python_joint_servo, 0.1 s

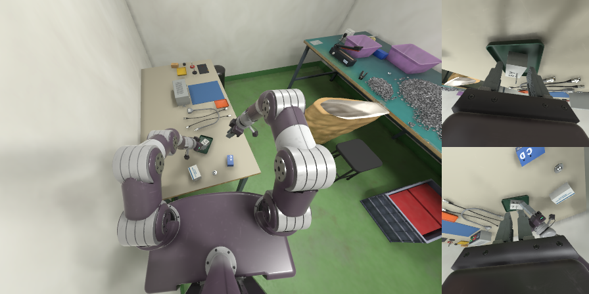R joints 1 22 50 74 50 34 -110, 506 -98 214, 17 42 -89, -93 38 0, 16. L joints -3 50 65 38 -81 -21 48, 558 78 44, 43 -39 -81, 66 75 0, 52. Torso joints 831. Camera 12 -6 892, 52 -5 -85, -9 -100 0
right.servo_j([0.010, 0.391, 0.865, 1.284, 0.867, 0.593, -1.928])
right.gripper.move(0.016)
left.servo_j([-0.061, 0.879, 1.142, 0.666, -1.419, -0.372, 0.840])
left.gripper.move(0.052)
torso.move(0.831)

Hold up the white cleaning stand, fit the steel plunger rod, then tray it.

right.servo_j([0.010, 0.389, 0.866, 1.286, 0.869, 0.592, -1.930])
left.servo_j([-0.041, 0.676, 1.192, 0.820, -1.443, -0.382, 0.846])
